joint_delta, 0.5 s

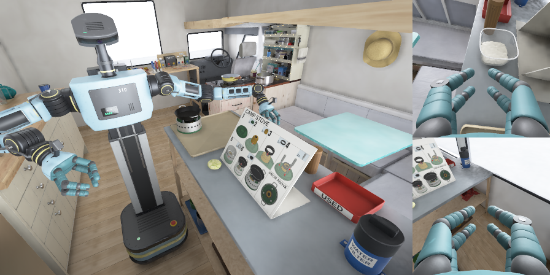R joints 73 68 -72 120 78 -38 100, 542 -130 260, 60 60 -54, 71 -71 0, 20, tips 18 -18 131, 19 19 131, -19 18 131, -19 -18 131. L joints -26 60 56 54 93 -71 36, 337 754 118, 71 -1 -70, 10 -99 11, 22, tips 19 19 131, 19 -19 131, -19 -19 131, -19 19 131. Torso joints 714. Base. Camera 1072 10 637, -79 35 -51, 44 90 -6

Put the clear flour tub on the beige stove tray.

R500502500502500500501499t500501500i500500500m500501499r500500500 L498499503502500499500501t500500500i500500500m500500500r500500500 B510501500
